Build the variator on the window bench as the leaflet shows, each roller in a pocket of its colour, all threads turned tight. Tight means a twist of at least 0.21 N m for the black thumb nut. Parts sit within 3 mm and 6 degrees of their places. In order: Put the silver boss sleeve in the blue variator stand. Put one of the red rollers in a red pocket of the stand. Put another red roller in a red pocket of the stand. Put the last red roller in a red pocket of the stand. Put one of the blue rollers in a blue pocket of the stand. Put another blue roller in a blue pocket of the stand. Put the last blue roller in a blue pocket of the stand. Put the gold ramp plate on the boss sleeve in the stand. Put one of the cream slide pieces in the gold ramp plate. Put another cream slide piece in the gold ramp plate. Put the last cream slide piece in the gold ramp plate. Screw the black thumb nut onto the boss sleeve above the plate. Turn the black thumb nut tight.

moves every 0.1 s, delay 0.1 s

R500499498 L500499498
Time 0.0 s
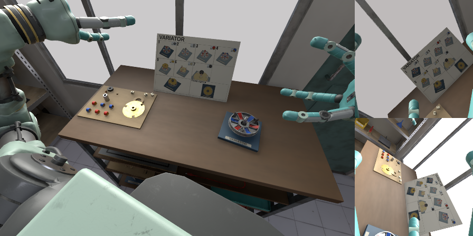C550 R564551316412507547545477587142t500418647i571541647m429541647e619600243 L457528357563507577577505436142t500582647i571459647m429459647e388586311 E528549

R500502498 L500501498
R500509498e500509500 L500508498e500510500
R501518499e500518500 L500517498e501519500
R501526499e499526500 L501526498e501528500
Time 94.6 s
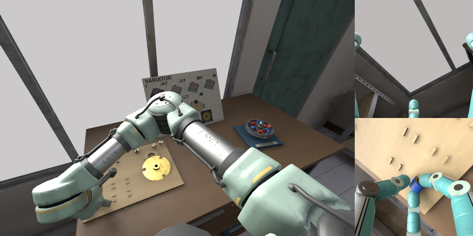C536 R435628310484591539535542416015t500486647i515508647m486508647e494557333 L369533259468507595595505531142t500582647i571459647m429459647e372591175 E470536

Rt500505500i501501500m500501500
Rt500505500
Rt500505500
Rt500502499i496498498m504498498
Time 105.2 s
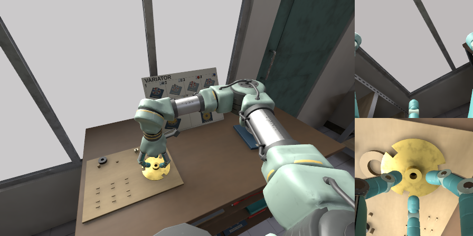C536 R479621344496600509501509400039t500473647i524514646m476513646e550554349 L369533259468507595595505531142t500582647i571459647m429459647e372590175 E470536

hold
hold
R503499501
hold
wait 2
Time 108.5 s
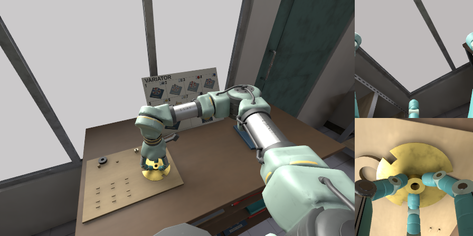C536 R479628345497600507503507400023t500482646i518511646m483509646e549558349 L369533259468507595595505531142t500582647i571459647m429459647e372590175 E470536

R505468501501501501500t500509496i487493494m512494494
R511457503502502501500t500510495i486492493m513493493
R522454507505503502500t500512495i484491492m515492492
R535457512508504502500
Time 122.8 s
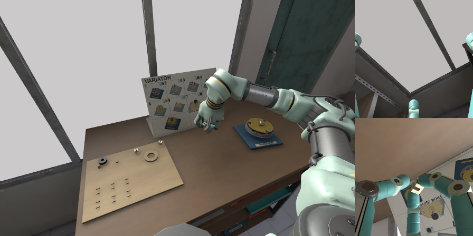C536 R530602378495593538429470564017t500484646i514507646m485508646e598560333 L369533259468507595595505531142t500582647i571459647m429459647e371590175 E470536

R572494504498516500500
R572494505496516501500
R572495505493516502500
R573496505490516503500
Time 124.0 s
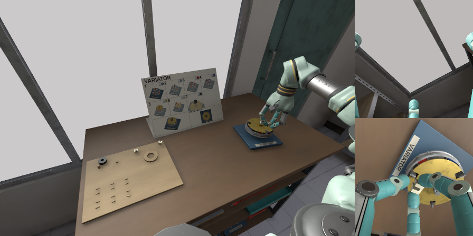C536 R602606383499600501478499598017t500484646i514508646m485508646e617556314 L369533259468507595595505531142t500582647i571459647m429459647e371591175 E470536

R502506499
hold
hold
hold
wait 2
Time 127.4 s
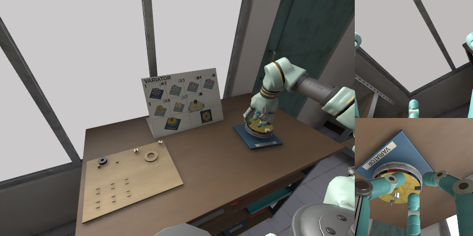C536 R584602383504598520442486580029t500478647i519511646m481511646e618556313 L369533259468507595595505531142t500582647i571459647m429459647e371591175 E470536

R446501497507466491500e485504519
R444502498506466491500e481504523
R444502498504466491500e478504525
R444503498503466491500
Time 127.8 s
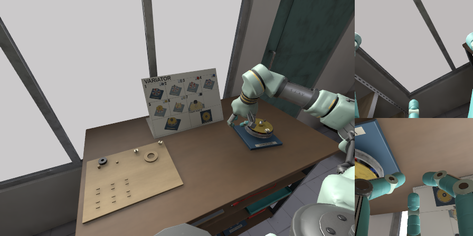C536 R562603383504594533411488543029t500478647i519511646m481511646e613558319 L369534259468507595595505531142t500582647i571459647m429459647e372591175 E470536

R445503498502466491500
R444503498501466491500
R444504498500466491500
R444504498499465491500
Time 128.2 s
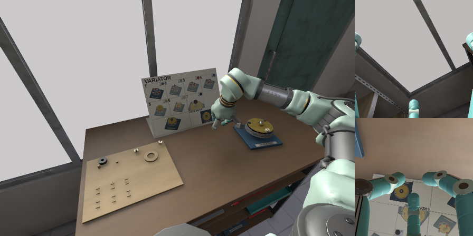C536 R541604382499593537400499502029t500478647i519511646m481511646e603560328 L369533259468507595595505531142t500582647i571459647m429459647e371591175 E470536

R445504499497466491500
R445505499496466490500
R445506499495466490500
R446506499493466490500
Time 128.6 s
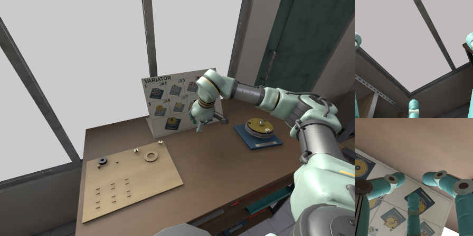C536 R521606382495594533409510460029t500478647i519511646m481511646e589560338 L369533259468507595595505531142t500582647i571459647m429459647e372591175 E470536

R447507499491467491500
R449507500489468491500
R449510500488468492500
R450512500487468493500
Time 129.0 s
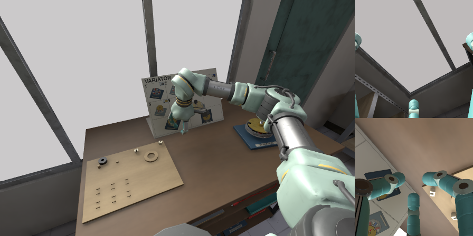C536 R502609381496598521435513425029t500478647i519511646m481511646e570559346 L369533259468507595595505531142t500582647i571459647m429459647e372591175 E470536

R454519499488470494500
R460524499489474496500
R473526499493482498500
R486523500496490499500
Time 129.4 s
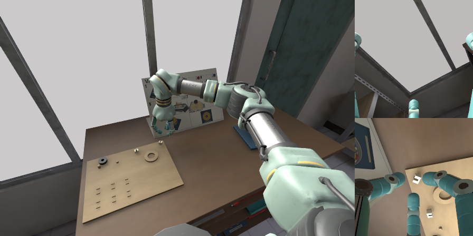C536 R485616381500600504468504405029t500478647i519511646m481511646e549558349 L369533259468507595595505531142t500582647i571459647m429459647e372591174 E470536

R496515500499496500500
hold
hold
hold
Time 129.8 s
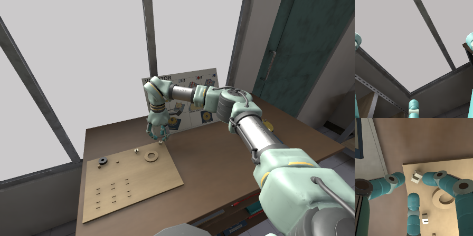C536 R480622381501600500477500403029t500478647i519511646m481511646e543562349 L369533258468507595595505531142t500582647i571459647m429459647e372591174 E470536

R502498499500500500500
R501500500
R501506501
R501512502500499501500
R501517501
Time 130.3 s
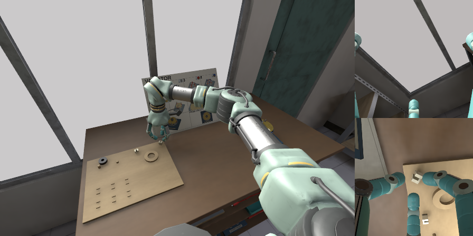C536 R480623381500600500477500403029t500478647i519511646m481511646e543562349 L369533259468507595595505531142t500582647i571459647m429459647e372591174 E470536

R501516500
R501511499
hold
hold
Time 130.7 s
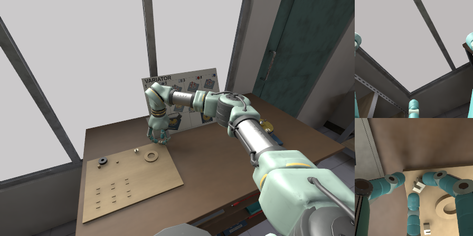C536 R480628381500600500478500402029t500478647i519511646m481511646e543566349 L369533259468507595595505531142t500582647i571459647m429459647e372591174 E470536

hold
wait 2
R503499500
hold
hold
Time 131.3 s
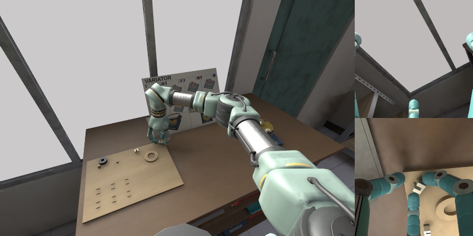C536 R480629381500600500478500402029t500478647i519511646m481511646e543566349 L369533259468507595595505531142t500582647i571459647m429459647e372591174 E470536

R502499499
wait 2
Rt500503501i497499500m503499500
Ri496498500m504498500
Rt500504501
Rt500505499i496497499m504498499
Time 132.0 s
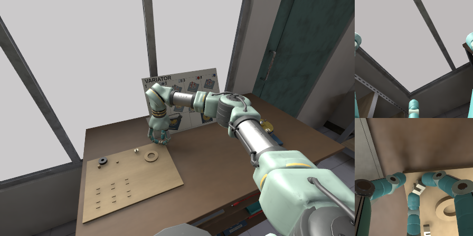C536 R481629382500600500478500402025t500480647i518510647m483510646e544566349 L369533259468507595595505531142t500582647i571459647m429459647e372591174 E470536

Rt500504499i495497498m505498498
Ri495497498m505497498
Ri494498498
Ri495499498
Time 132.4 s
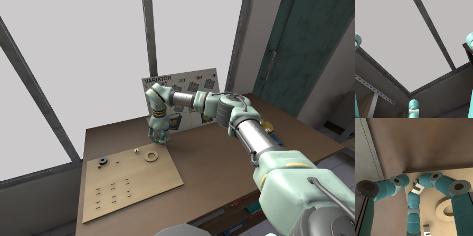C536 R481629382500600500478500402017t500484647i515508646m485508646e544566349 L369533259468507595595505531142t500582647i571459647m429459647e372591174 E470536

Rm505500499
hold
hold
R501489499
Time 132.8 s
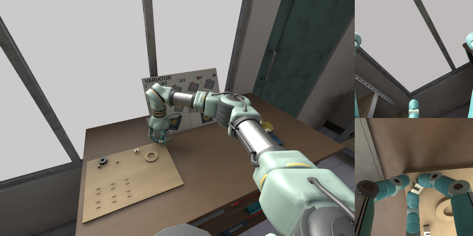C536 R481629382500600500478500402016t500484647i514507646m485507646e544566349 L369533259468507595595505531142t500582647i571459647m429459647e372591174 E470536

R502478499
R505466500501499500500
R510462501503497500500
R519461502505493501500
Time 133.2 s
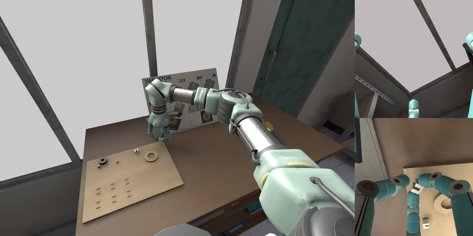C536 R481625381500600500478500402016t500484647i515507646m485508646e544562349 L369533259468507595595505531142t500582647i571459647m429459647e372591174 E470536

R528465503508489502500
R538471505511486502500
R545478506513483501500
R550484506513481500500
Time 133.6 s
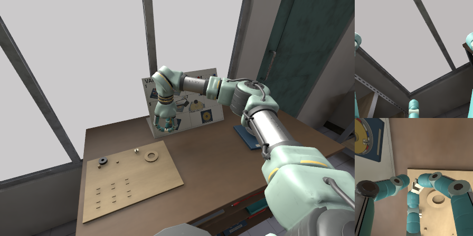C536 R490611383497600509489509401016t500484647i515507646m485508646e556555349 L369533259468507595595505531142t500582647i571459647m429459647e372591174 E470536

R552488507513480498500
R553490507512480497500
R553490507510480495500
R553491507508481494500
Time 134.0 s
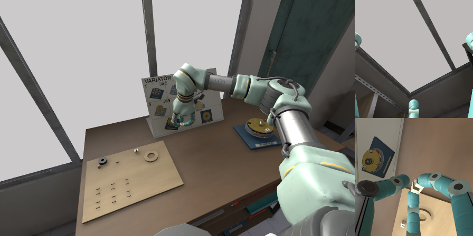C536 R507606386495597525514525404016t500484647i515507646m485508646e575552344 L369533259468507595595505531142t500582647i571459647m429459647e372591175 E470536

R552492508506481492500
R553493508505481491500
R552493508503480491500
R553493508501481490500
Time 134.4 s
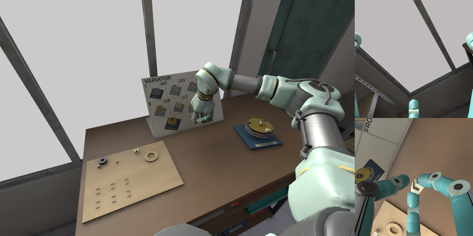C536 R526603390496595532539531413016t500484647i515507646m485508646e590551337 L369533259468507595595505531142t500582647i571459647m429459647e372591175 E470536

R553493509500481490500
R553494509498481490500
R552495508496480491500
R552495508494480492500
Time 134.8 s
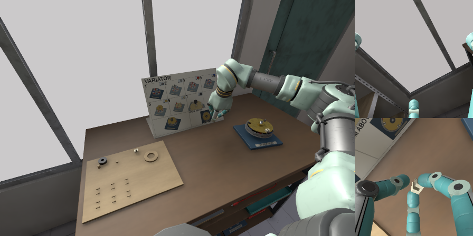C536 R545601393499595532562525426016t500484647i515507646m485508646e600550331 L369533259468507595595505531142t500582647i571459647m429459647e372591175 E470536

R553495509493480493500
R553496509490480494500
R553498509488480495500
R550500509487480497500
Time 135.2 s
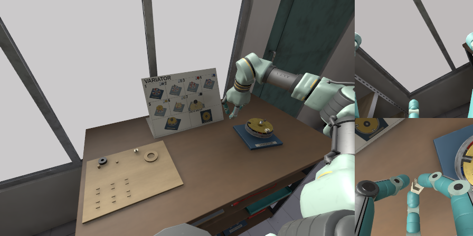C536 R564600397501597523580513441016t500484647i515507646m485508646e605550326 L369533259468507595595505531142t500582647i571459647m429459647e371591175 E470536

R547502509486481498500
R542508508488482499500
R535513506489485499500
R524519503493490500500
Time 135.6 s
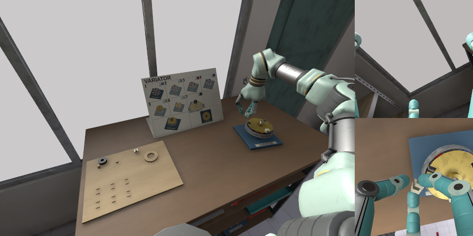C536 R581601400500600507592503461016t500484647i515507646m485508646e602548329 L369533259468507595595505531142t500582647i571459647m429459647e371591175 E470536

R513519501496494500500
R505513499
R502505499
hold
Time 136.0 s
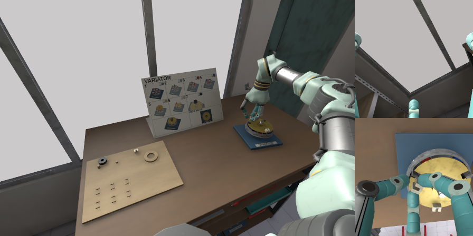C536 R588608401499600500595500469016t500484647i515507646m485508646e599550331 L369533259468507595595505531142t500582647i571459647m429459647e371591174 E470536

hold
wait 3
R498498498
hold
hold
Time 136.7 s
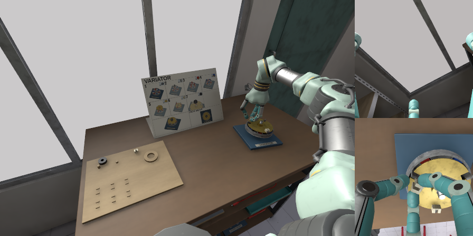C536 R588609401500600500595500470016t500484647i515507646m485508646e599550331 L369533259468507595595505531142t500582647i571459647m429459647e371591174 E470536

hold
R499502499499502501500
R499505500498503501500
R499507500
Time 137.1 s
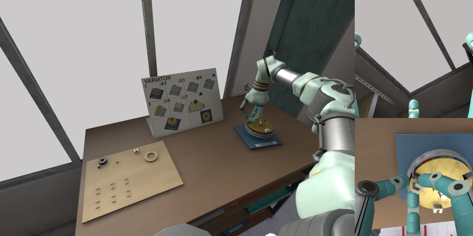C536 R587609401499600500595500469016t500484647i515507646m485508646e599550331 L369533259468507595595505531142t500582647i571459647m429459647e371591175 E470536

R500507500
R500508499
R500508498
R500505498
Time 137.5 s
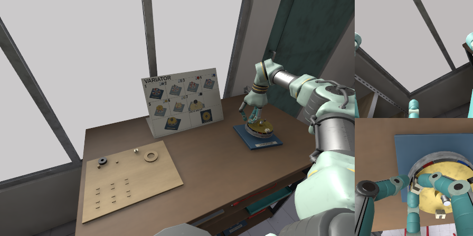C536 R587612401499600498594500467016t500484647i515507646m485508646e598551332 L369533259468507595595505531142t500582647i571459647m429459647e371591174 E470536

hold
hold
hold
Ri496500499m504500499
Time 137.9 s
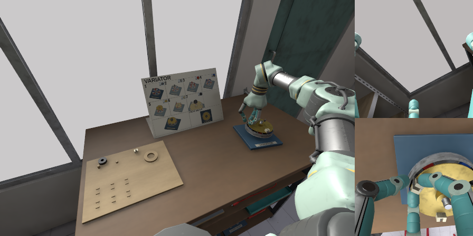C536 R587614401499600498594501467016t500484647i515507646m485508646e598552332 L369533259468507595595505531142t500582647i571459647m429459647e371591174 E470536

R500497499i499500500m501500500
Rt500499500i501500500m499500500
R500495499t500497500i502501500m498501500
R500487498t500496500i503502500m497502500
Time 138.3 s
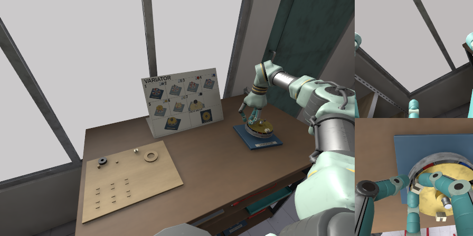C536 R587613401499600498594501467018t500484647i516507646m484508647e598552332 L369533259468507595595505531142t500582647i571459647m429459647e371591174 E470536

R497478498501501500500t500495500i504503500m496503500
R485471495504503500500t500496500i502502500m497502500
R471471490509505500500t500497500i501502500
R456477486514507500500
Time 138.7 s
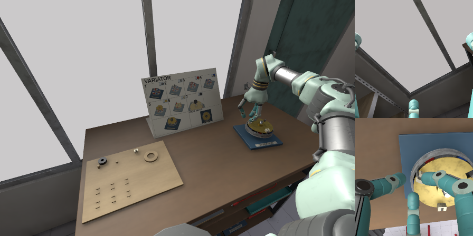C536 R586608401499600499594501466027t500479647i519510646m481510647e599550331 L369533259468507595595505531142t500582647i571459647m429459647e371591174 E470536

R448486484516509500500m500501500
R442493483517510501500e510502492
R440497483517510502500e504502497
R438499482515510504500e498501502
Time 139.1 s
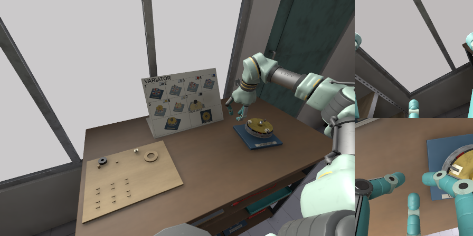C536 R568602397500598518590508458028t500478647i519511646m481511647e605550326 L369533259468507595595505531142t500582647i571459647m429459647e371591175 E470536

R438501482513510505500e491502508
R439501482510510507500e483500514
R439501483507510507500
R440502484504510508500
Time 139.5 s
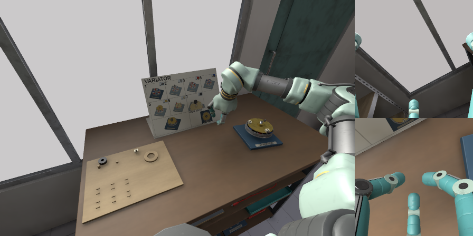C536 R546602391499594535584520449028t500478647i519511646m481511647e603550328 L369533259468507595595505531142t500582647i571459647m429459647e372591175 E470536

R440503484503509509500
R440504484501509509500
R440504484499508509500
R440504484497509509500
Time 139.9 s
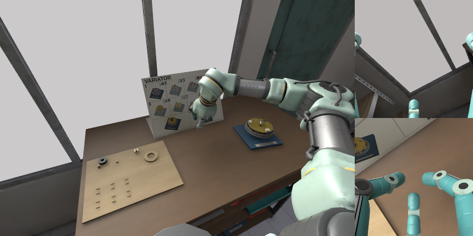C536 R521603385493592539574531440028t500478647i519511646m481511647e593550335 L369533259468507595595505531142t500582647i571459647m429459647e372591175 E470536

R440504485496509509500
R440505485495509507500
R440505485493509505500
R441506485491509503500
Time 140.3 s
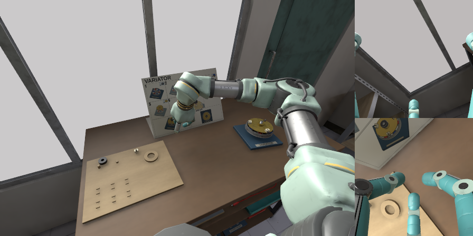C536 R499606379488593535563534431028t500478647i519511646m481511647e578552343 L369533259468507595595505531142t500582647i571459647m429459647e372591175 E470536

R440506485489509502500
R441508486487509500500
R441508486486510498500
R444510487485510497500
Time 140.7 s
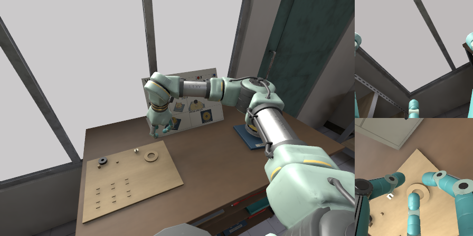C536 R480608374490596525555526421028t500478647i519511646m481511647e556553348 L369533259468507595595505531142t500582647i571459647m429459647e372591175 E470536

R447513487485509496500
R454518489487507496500
R462522490489506496500
R475524494492505497500
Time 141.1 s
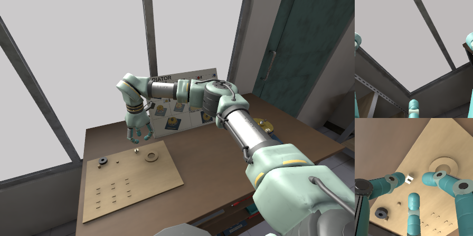C536 R461613369497600507546508412028t500478647i519511646m481511647e531555348 L369533259468507595595505531142t500582647i571459647m429459647e372591174 E470536

R486523496
R496516498
hold
hold
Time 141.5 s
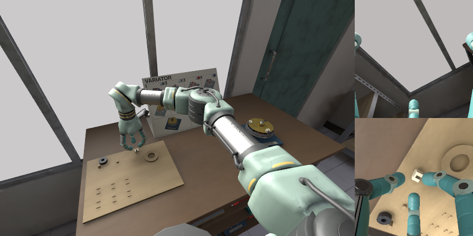C536 R454622367501600500542500409028t500478647i519511646m481511647e521560346 L369533259468507595595505531142t500582647i571459647m429459647e372591174 E470536

R501498500
hold
hold
hold
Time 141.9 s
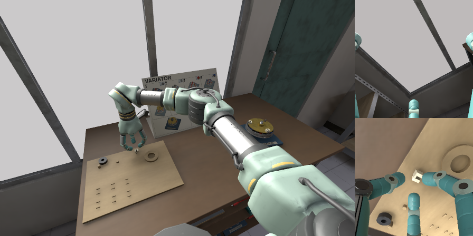C536 R453622368500600500542500409028t500478647i519511646m481511647e521560346 L369533259468507595595505531142t500582647i571459647m429459647e372591175 E470536

hold
R503499500
R504499500
hold
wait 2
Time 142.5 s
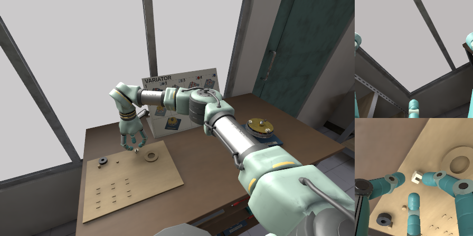C536 R454622368500600501542500409028t500478647i519511646m481511647e521560346 L369533259468507595595505531142t500582647i571459647m429459647e372591174 E470536

R501505500
R500512500499500500500
R500517500
R500516500
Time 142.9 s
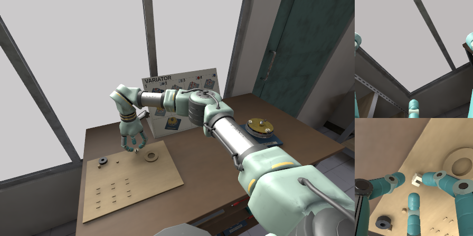C536 R454625368500600500542500409028t500478647i519511646m481511647e521561346 L369533259468507595595505531142t500582647i571459647m429459647e372591175 E470536

R501511500
hold
hold
hold
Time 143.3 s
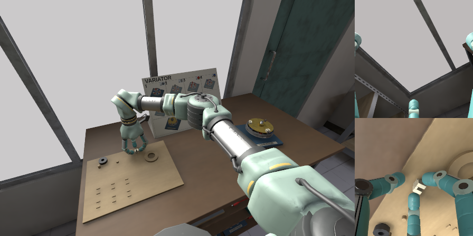C536 R454629368500600500542499409028t500478647i519511646m481511647e520564345 L369533259468507595595505531142t500582647i571459647m429459647e372591174 E470536

Rt500503501i497499501m502498501
Ri497498500m504498499
Rt500504501i496498500m504497499
Rt500505499i495497498m505497498
Ri495497498m505498498
